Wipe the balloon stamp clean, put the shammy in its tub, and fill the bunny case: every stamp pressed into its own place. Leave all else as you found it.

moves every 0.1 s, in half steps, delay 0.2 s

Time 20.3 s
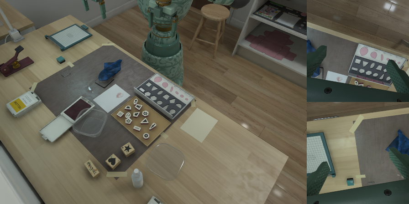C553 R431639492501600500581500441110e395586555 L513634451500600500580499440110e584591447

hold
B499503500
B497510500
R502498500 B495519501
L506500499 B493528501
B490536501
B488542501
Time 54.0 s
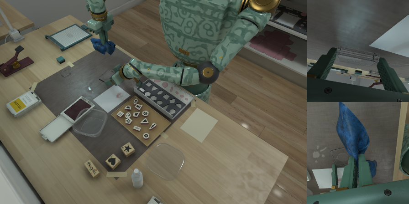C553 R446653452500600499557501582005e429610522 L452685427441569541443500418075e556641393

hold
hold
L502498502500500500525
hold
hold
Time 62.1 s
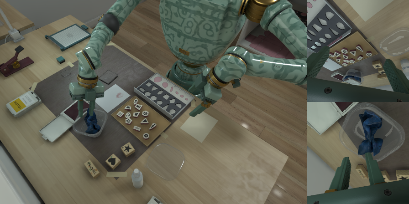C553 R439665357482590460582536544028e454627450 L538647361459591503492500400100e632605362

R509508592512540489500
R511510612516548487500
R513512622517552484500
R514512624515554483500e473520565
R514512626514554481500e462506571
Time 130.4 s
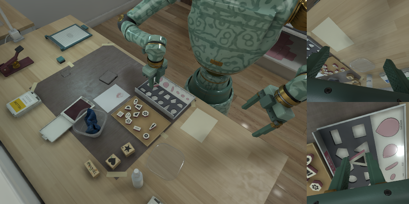C553 R505680411500600499568501573029e471640473 L585647342459591498504500400100e679605354

hold
hold
R500508502
R500520502500498500500
R500522502
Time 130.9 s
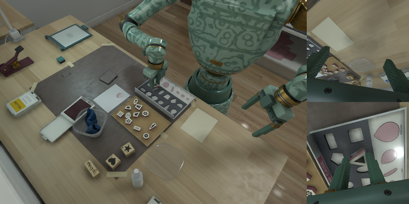C553 R506684412500600500568500574029e473642475 L585647342459591498504500400100e679605354

R500518500
R500516500
R500516500
R500518502
R500516502
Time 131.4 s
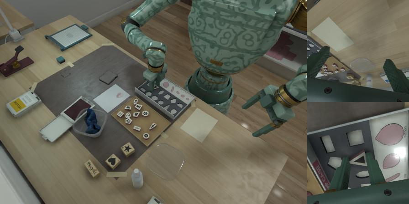C553 R506688412500600500567500574029e474644476 L585647342459591498504500400100e679605354

R500508502
R500502502e504506501
R500500502
hold
hold
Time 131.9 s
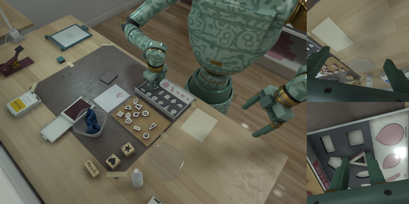C553 R506688413500600500567500574029e475644477 L585647342459591498504500400100e679605353

hold
R500500500500500500510
R500500500500500500504
hold
R502496502
R502492500
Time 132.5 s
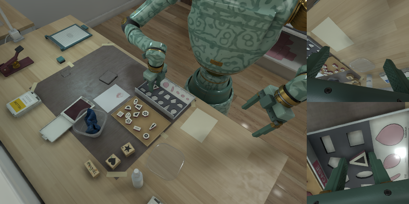C553 R506688413500600500567500574038e475644477 L585647342459591498504500400100e679605353

R498480498
R490468492
R467468468500496500500
R440474439500494500500
R424484422500492500500e501496449
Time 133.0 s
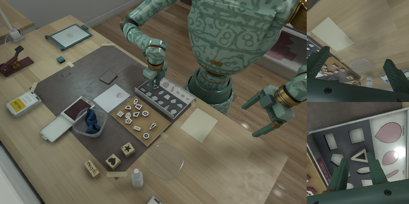C553 R505684412500600500567500574033e473642475 L585647342459591498504500400100e679605354

R416492413500492500500e512504442
R414496412500492500500e517502435
R412498412498492500500e520498428
R415500416498492502500e521496426
R425502424498494502500e523490426
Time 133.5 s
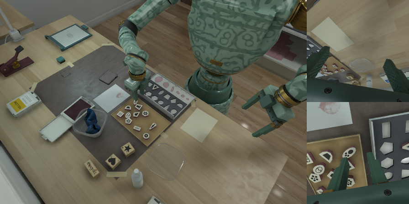C553 R485680391501600501562499579033e474640460 L585647342459591498504500400100e679605354

R448508446498496502500
R469512470
R485510487
hold
hold
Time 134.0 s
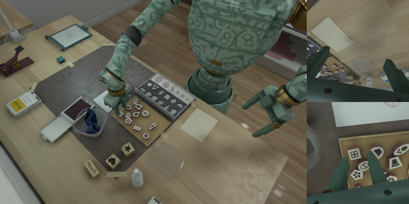C553 R469682374501600501558499582033e479638444 L585647342459591498504500400100e679605354

hold
hold
R500510502500498500497
R498522502
R498524502
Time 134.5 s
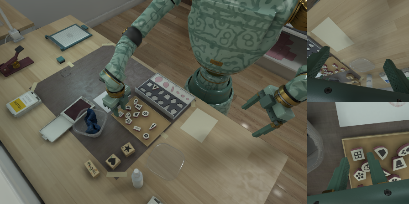C553 R468683373500600500558500582033e479638444 L585647342459591498504500400100e679605354

R500518502
R502510500
hold
hold
R500500502
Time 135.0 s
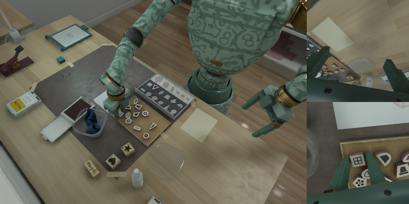C553 R468688374500600500557499582030e480640444 L585647342459591498504500400100e679605354

R500500502498500500483
hold
hold
hold
R500496500
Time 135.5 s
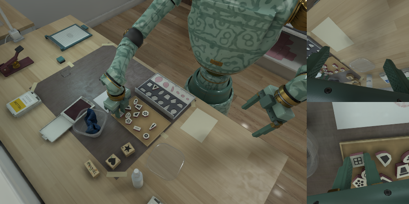C553 R468688374500600500557500582022e480640444 L585647342459591498504500400100e679605354

R500482500
R503464504
R512446520502502500500
R525440540502504500500
R545460566500504500500
R564486591502506498500
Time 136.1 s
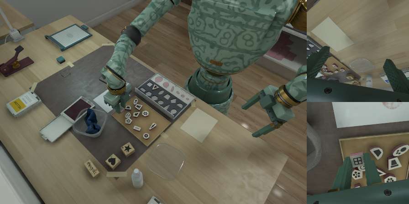C553 R470679376500600500558501581022e478638446 L585647342459591498504500400100e679605354

R573500603502508498500e474502589
R573504603502508498500e480498588
R571504604504508497500e483492583
R571504604504508497500e486488579
R565514595502508498500e494494571
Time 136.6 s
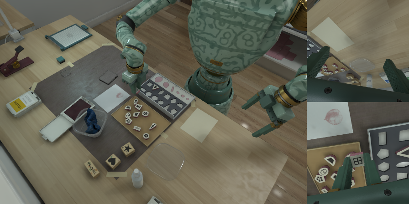C553 R486676401499600499563502578022e470637467 L585647342459591498504500400100e679605354

R555524578502506498500e504502560
R535532548502504498500
R512534518
R503522504
R500508500
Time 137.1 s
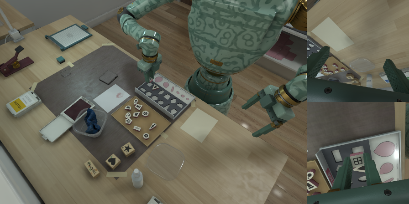C553 R500681420500600500567500574022e470637484 L585647342459591498504500400100e679605354

hold
hold
R500508500
R500516500
R500518500500498500500
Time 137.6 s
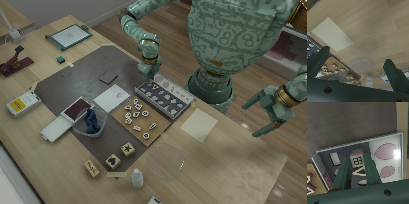C553 R499684420500600500567500574022e471639486 L585647342459591498504500400100e679605354

R500516500
R500514500
R500514502
R500518502
R500518500
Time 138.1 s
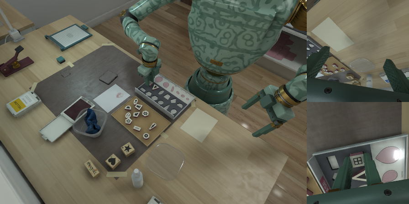C553 R499687420500600500566500575022e473641486 L585647342459591498504500400100e679605354

R500518502
hold
R500510502
R500502502
hold
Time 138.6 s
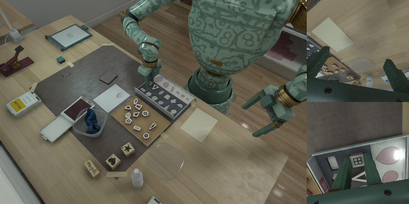C553 R499688420500600499566500575022e473641487 L585647342459591498504500400100e679605354

hold
hold
hold
R500500500500500500500
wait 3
R500500500500500500510
R500500500500500500504
